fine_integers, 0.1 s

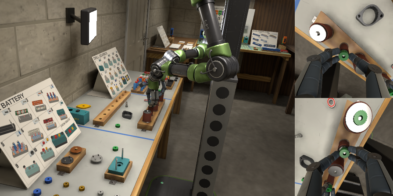R 243 -67 105, 0 0 -100, -89 -46 0, 19, tips 0 -19 146, 12 18 147, -12 17 147. L 241 91 105, 0 1 -100, 60 -80 -1, 20, tips 0 20 146, 12 -17 146, -12 -17 147. Base. Camera -20 1394 648, 20 -91 -36, -97 -24 8
24339,-6737,10473,26786,-16338,-34,1950,0,-1877,14579,1151,1830,14661,-1152,1735,14651,24108,9136,10458,-29727,-9978,23,1995,0,1965,14579,1152,-1744,14648,-1151,-1736,14660,0,0,0

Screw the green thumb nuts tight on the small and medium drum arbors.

24444,-6777,10355,22697,-21674,-53,227,0,-1320,14317,1152,1368,14506,-1151,1429,14493,24112,9067,10348,-31158,-3481,0,175,0,852,14069,1152,-980,14340,-1151,-978,14356,10,8,0
